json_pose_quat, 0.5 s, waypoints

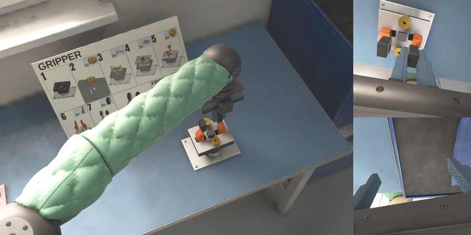R 773 -356 364, 0 0 -100, 0 -100 0, 110. L 661 124 170, 1 0 -100, -14 -99 0, 14. Camera 258 396 969, 49 -19 -85, -48 -87 -8
{"right": {"position": [0.773, -0.356, 0.364], "rotation": [0.000, 1.000, 0.000, -0.001], "gripper": 0.110}, "left": {"position": [0.661, 0.124, 0.170], "rotation": [0.001, 0.998, -0.070, 0.003], "gripper": 0.014}}

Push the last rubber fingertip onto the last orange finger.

{"right": {"position": [0.774, -0.355, 0.364], "rotation": [0.001, 1.000, -0.001, -0.001]}, "left": {"position": [0.661, 0.123, 0.154], "gripper": 0.000}}
